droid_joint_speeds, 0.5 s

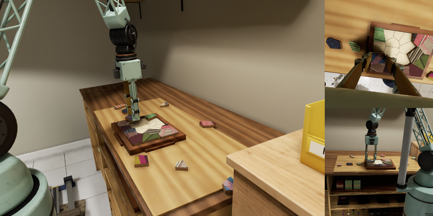R joints -40 28 125 0 26 39, 489 381 876, 0 0 -100, 2 -100 0, 56. Torso joints 35. Base. Camera 236 -559 1230, 37 87 -33, 91 -41 -7

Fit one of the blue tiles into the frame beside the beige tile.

[0.00, 0.04, 0.01, 0.00, -0.06, 0.00, 0.74, 0.000, 0.000, 0.000, 0.000]
